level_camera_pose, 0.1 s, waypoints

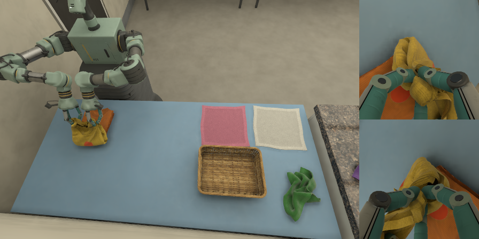R -655 890 512, -5 82 -58, 3 58 82, 5, tips 0 -6 145, 8 8 145, -10 9 142. L -529 890 501, -5 82 -58, -3 -58 -82, 4, tips 0 7 146, 3 -9 145, -14 -4 143. Base. Camera 1835, -6 87 49, 100 7 0
R336723378495582442503558582005t500500500i500500500m500500500 L368722375495582442497442418004t500500500i500500500m500500500 B500500500

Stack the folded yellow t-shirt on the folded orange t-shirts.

R337730392495583444503556583030t500528479i466478466m526481476 L369730389496582443497443418034t500470478i468525466m532515474 B500499500
